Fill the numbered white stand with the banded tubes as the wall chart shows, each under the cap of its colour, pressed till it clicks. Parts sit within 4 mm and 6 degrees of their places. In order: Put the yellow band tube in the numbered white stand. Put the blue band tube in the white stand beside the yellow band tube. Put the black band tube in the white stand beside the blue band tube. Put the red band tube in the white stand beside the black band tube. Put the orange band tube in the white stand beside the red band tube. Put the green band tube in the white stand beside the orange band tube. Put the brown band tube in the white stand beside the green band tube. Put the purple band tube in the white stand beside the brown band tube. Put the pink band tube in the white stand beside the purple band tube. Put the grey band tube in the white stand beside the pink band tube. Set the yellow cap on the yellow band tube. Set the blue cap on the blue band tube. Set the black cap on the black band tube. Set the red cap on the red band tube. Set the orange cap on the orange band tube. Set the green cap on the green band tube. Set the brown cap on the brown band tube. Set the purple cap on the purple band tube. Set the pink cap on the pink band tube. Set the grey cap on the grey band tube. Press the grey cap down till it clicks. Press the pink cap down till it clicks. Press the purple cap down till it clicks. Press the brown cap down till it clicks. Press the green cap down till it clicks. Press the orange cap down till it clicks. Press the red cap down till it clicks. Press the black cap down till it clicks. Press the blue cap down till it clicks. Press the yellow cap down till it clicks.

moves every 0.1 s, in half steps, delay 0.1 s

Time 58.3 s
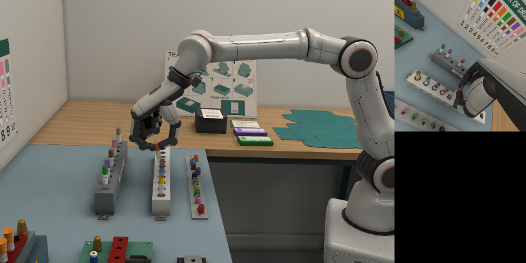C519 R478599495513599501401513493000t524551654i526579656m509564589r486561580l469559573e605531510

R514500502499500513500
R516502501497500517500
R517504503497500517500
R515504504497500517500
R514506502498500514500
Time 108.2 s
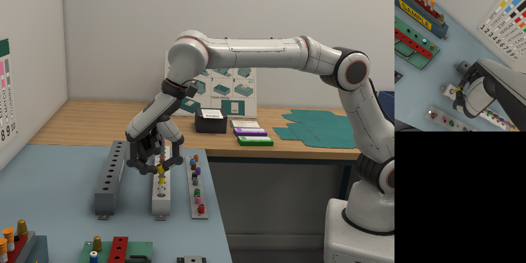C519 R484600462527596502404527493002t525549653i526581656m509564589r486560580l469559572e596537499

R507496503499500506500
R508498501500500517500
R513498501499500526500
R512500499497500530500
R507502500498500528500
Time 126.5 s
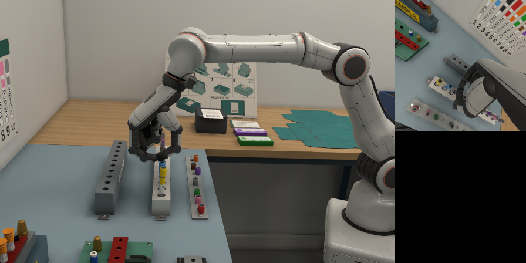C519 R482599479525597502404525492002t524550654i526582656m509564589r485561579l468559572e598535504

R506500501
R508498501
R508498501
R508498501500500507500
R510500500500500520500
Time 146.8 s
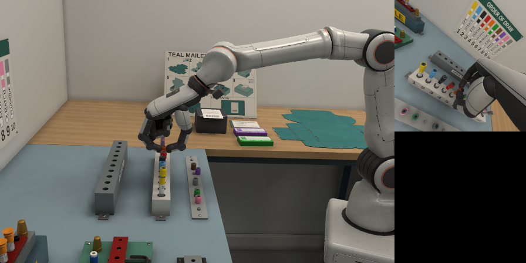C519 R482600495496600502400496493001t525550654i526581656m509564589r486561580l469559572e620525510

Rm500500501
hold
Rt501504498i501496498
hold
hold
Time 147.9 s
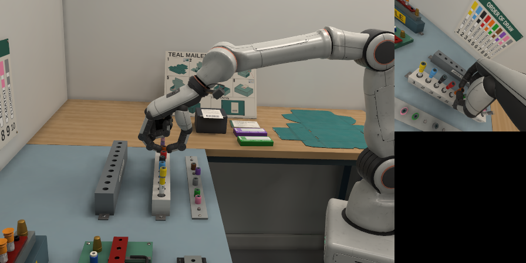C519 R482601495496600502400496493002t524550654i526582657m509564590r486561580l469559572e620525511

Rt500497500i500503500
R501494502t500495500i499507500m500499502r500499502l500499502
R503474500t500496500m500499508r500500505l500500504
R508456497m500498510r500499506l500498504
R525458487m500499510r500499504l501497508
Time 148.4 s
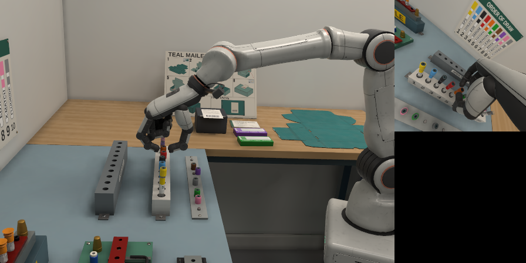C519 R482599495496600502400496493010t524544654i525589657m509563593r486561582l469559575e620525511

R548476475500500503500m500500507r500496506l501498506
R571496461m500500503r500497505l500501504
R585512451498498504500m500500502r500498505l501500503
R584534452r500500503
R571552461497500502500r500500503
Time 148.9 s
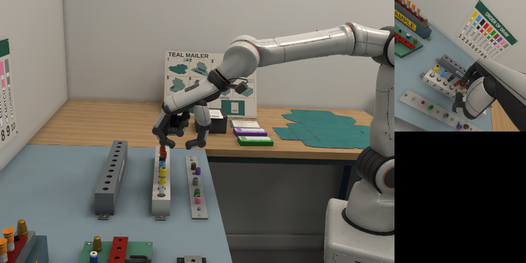C519 R496595487493600501401493493011t524543654i525590657m509561604r486557591l469557583e634522511

R544572476m500501501
R522580489
R508574497
R503556500
R501530502
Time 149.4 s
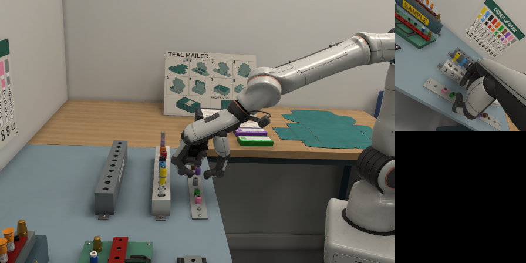C519 R506613481492600500401492493012t524543654i525590657m509562605r486557594l470556584e640522512

hold
hold
hold
hold
R501516502
R501532502t500503500i500497500
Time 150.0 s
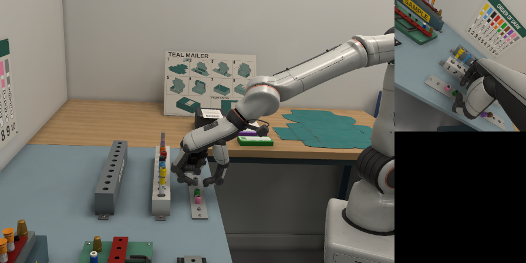C519 R506617481492600500401492493012t524543654i525590657m509562605r486557594l470556584e639522511

R502536503t500505500i500495500
R501526502i500495500
R503516500t500503500i501495500
Rt500502500i501495500
Rt500502500i501495500
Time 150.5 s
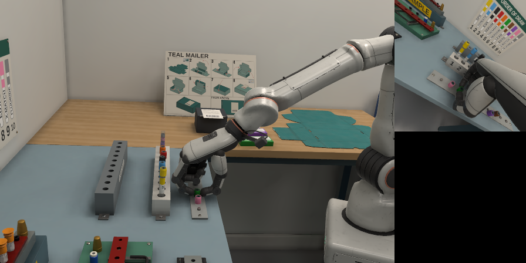C519 R506625481492600500401492493004t524548654i525585657m509562605r486557594l470556584e636522511

Rt500499499i500498498r500500499
Rt501503498i501496497m500500497r500501497l500500498
R501494502t501506497i501494496m500499495r500500496l501500496
R501476502r500500496l501501496
R501452502500500497500t501507498i501494498m500500495r500500496l501501496
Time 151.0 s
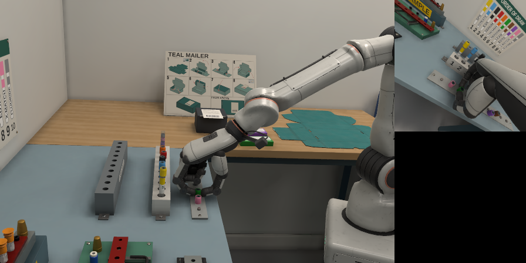C519 R506624481492600500401492493002t525548654i526582656m509562602r486557591l470556582e636522511

R500424503m500500495r500500496l501501497
R498404504499500496500m500500496r500501496l500501497
R491394509501500494500i501493497m500500496r500501496l500501497
R480402520501500492500m500500496r499501496l500501497
R454428543502500482500t501507497m500500496r499501496l500501497
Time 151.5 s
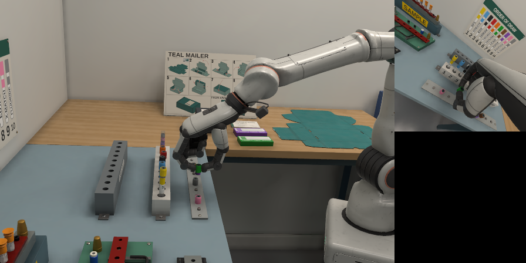C519 R506604481495600500400495493001t525549654i526582656m509562595r486558585l470558576e640522512

R432456564500500473500m500501496l500501497
R419480573502500472500r500502498
R418490574501500474500
R427500567501500477500m500502499r500502499
R443510554502500482500
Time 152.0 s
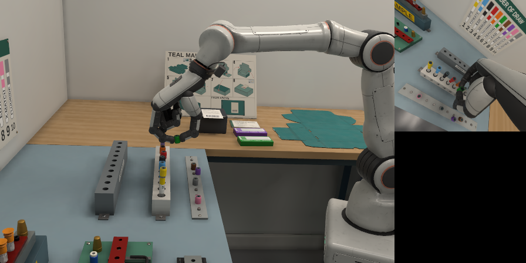C519 R489592497516599501402516493002t525549654i526581657m509563590r486559580l469559573e614527511

R463522531502500489500
R481530514502500496500
R496520501
R502506499
R503498500
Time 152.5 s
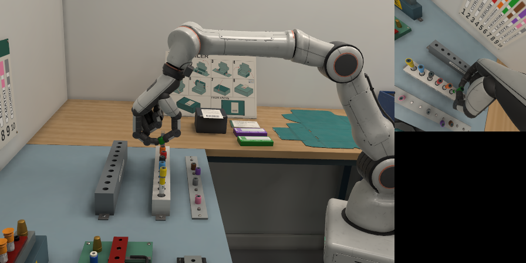C519 R480598504526596502404527492002t525549654i526581657m509564589r486560580l469559572e598535512

hold
hold
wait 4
R501500502
R501504502
R501508502499500498500
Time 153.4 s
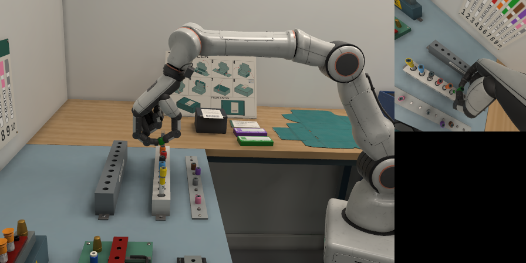C519 R480598504526597502404526493002t525549654i526581657m509564589r486560580l469559572e598535512

R501506502
R503504500
R506500501
R508498501
R507496503
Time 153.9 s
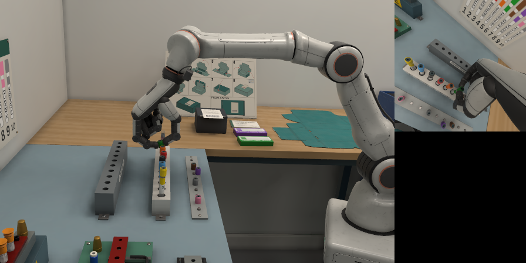C519 R480600504527596502404527492002t525549654i526581657m509564589r486560580l469559572e598535512

R508498501502500506500
R510500503500500517500
R511500502500500527500
R511500502498500528500
R509502499498500528500
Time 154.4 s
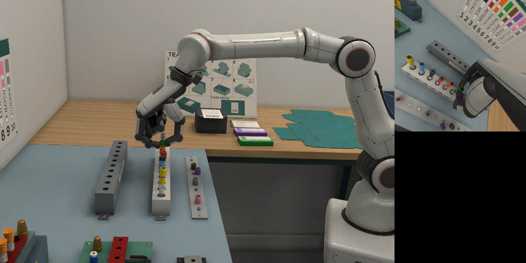C519 R481600504516599502402516493002t525549654i526581657m509564589r486560580l469559572e607530512

R507502503498500528500
R507500503499500523500
R506498501
hold
hold
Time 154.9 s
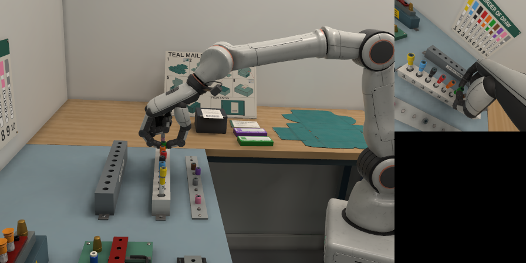C519 R481601504496600501400496493002t525549654i526581657m509564589r486560580l469559572e619525512

hold
hold
R501500502t500504499i500496499
Rt500501500i500499500
Rt500499500i500501500
Rt500498500i500502500
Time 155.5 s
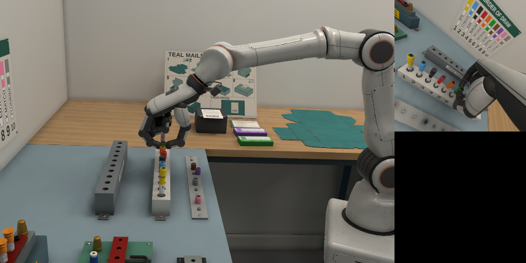C519 R481601504496600501400496493003t525549654i526582657m509564589r486560580l469559572e619526512

Rt500498499i500502499
R503496500t500497500i500502500
R503480500t500495500i499506500m500498505r500498503l500499502
R504462502t500497501m500499508r500497509l500499505
R513456511m500499508r500500507l501496506
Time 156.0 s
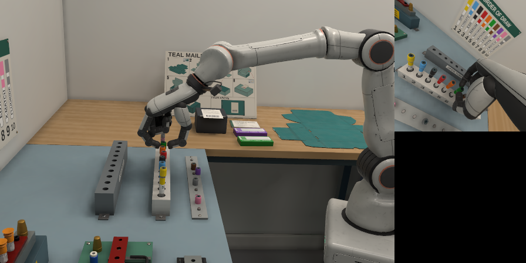C519 R481600504496600501400496493009t525545654i525586657m509564590r486560581l469559573e619525512

R526462523m499500509r500499504l501498507
R545480539500500503500m499499507r500500503l500500504
R565502552498500504500m500500503l500501504
R572518559497500502500m500500503r500500503
R572524559497500502500r500500503
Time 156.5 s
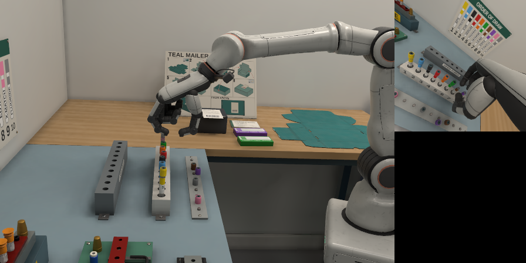C519 R490594512494600501400494493012t525543655i525590657m509562603r486558590l469557582e629523513

R559540548r500500503l501499501
R543556536500500500500m500500501r500499502l501499501
R524572520
R511574509
R504562502
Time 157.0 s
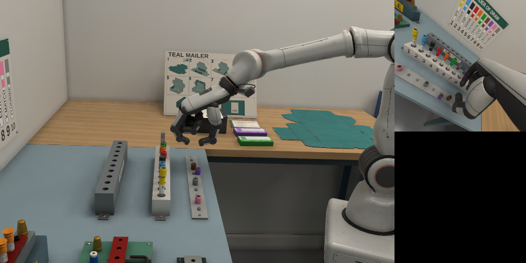C519 R503607523492600499401492493012t525543655i525590657m509562605r486557593l470556584e640522513

R501544502
R501522502
hold
hold
hold
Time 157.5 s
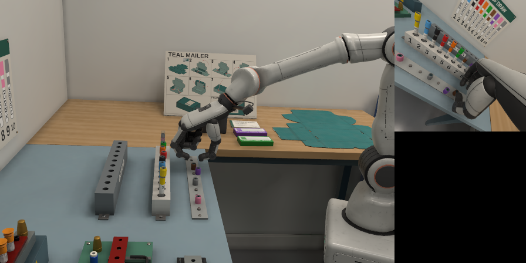C519 R503617523492600499401492493012t525543655i525590657m509562605r486557593l470556584e637522514

hold
hold
hold
R500498500
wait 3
R502516499
R502530499t500503500i500497500
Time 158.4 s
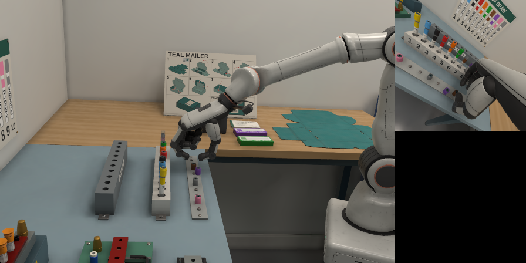C519 R503617523492600499401492493012t525543655i525590657m509562605r486557593l470556584e637522514

R503536500t500505500i501495500
R501528502i501494500
R503516500t500503500i501494500
Rt500502500i500494500
Rt500502500i500494500
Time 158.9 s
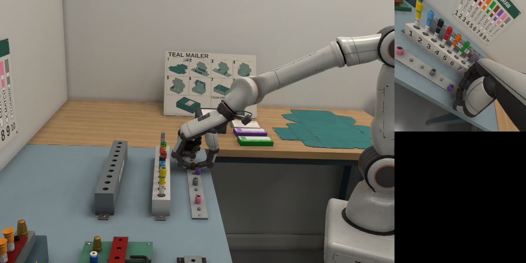C519 R503624523493600499401492493003t525548655i526584657m509562605r486557593l470556584e634523514

Rt500500499i500498498
Rt500503497i501496496m500500496r500501497l500501497
R501496502t500506496i501494495r500500496l501501496
R501482502t501506497i501495497m500500495r500500496
R501462502t501507498i501494498m500500495r500500496l501501497
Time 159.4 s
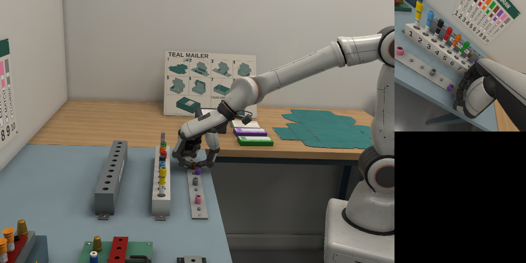C519 R503624523493600499401492493002t524548654i526581655m509562601r486557590l470557581e634523514

R500434500500498497500r500500496l501501497
R500414500501498494500m500500496r499501496l500501497
R496402498501500494500m500500496r499501496l500500497
R488406494500502493500i501493497m500500496r500501496l500501497
R465422486501500484500m500500496r500501496l500501497
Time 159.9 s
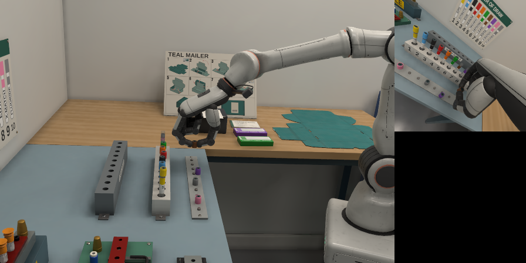C519 R503604523495600500400495492001t525549654i526581656m509562594r486558584l470558576e638522514

R444442477501500477500
R430466471501500474500m500501497r499502498l500501498
R426482469501500474500
R429496470502500476500
R440508474502500479500m500501499r500502499
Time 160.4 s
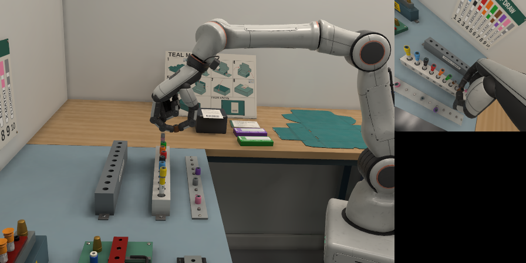C519 R487592516516599501402516493002t525549654i526581656m509563589r486560580l469560573e616527515

R457518482499500486500
R475528493500500493500
R492524499
hold
R503500500
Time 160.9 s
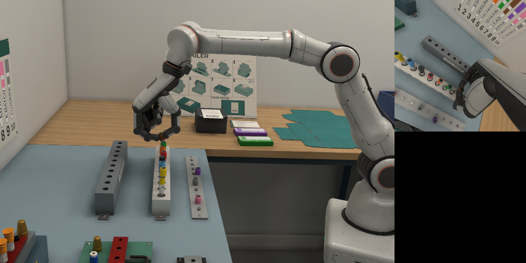C519 R479598512527596502404527493002t525549654i526581656m509564589r486561580l469560573e597535515

hold
hold
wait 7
R504496502
hold
hold
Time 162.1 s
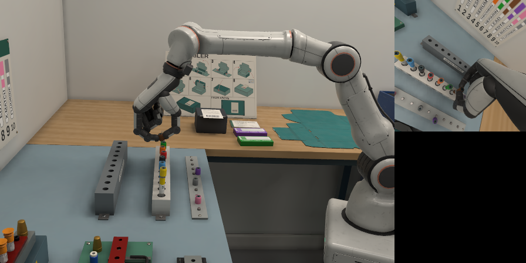C519 R479598512526597502404526493002t525549654i526581656m509564589r486561580l469560573e598535515

hold
R501500502
R500504500500500497500
R500506500
R502506499
R506504501
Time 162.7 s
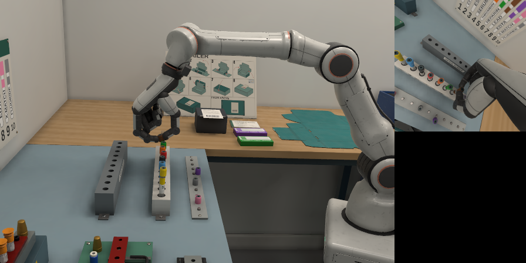C519 R479599512527596502404527493002t525549654i526581656m509564589r486561580l469560573e596536515

R506502501
R507500503
R508498501
R508498501499500506500
R511498502498500518500
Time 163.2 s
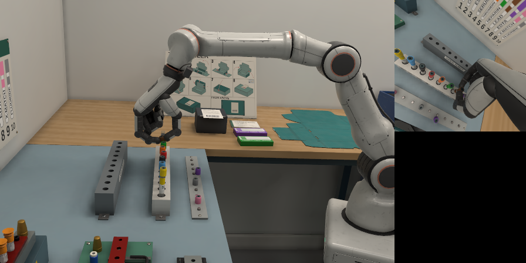C519 R480600512527596502404527493002t525549654i526581656m509564589r486561580l469560573e597535515

R511500502498500528500
R511500502498500528500
R508502501497500527500
R506502501497500527500
R507500503499500523500
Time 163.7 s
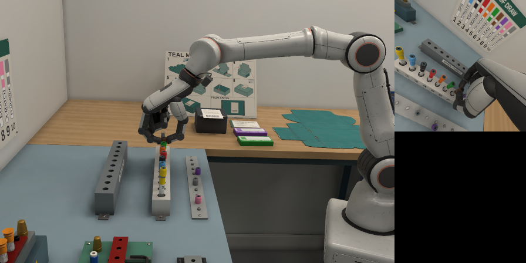C519 R481601512504600500400504493002t525549654i526581656m509564589r486561580l469560573e612528514

hold
hold
R503498500
hold
R503498500
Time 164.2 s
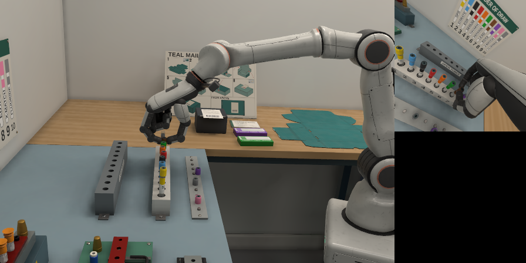C519 R481601512497600500400497493002t525549654i526581656m509564589r486561580l469560573e618526514

hold
hold
Rt500503499i500497499
R503500500t500501500i500499500
Rt500499500i500501500
Rt500498500i500502500
